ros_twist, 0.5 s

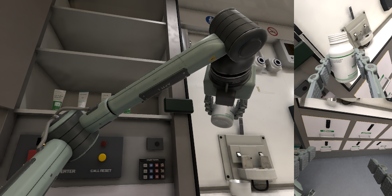R 438 -228 169, 73 33 -60, 46 -88 8, 116. L 562 89 251, 95 24 -19, 17 -94 -29, 50. Camera 129 43 141, 76 53 36, 57 -82 0

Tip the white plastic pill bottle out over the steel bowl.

right_twist: {linear: {x: 0.000, y: 0.000, z: 0.000}, angular: {x: 0.00, y: 0.00, z: 0.00}}
right_gripper: {position: 0.116}
left_twist: {linear: {x: 0.168, y: -0.017, z: -0.145}, angular: {x: 0.40, y: 0.51, z: 0.13}}
left_gripper: {position: 0.041}
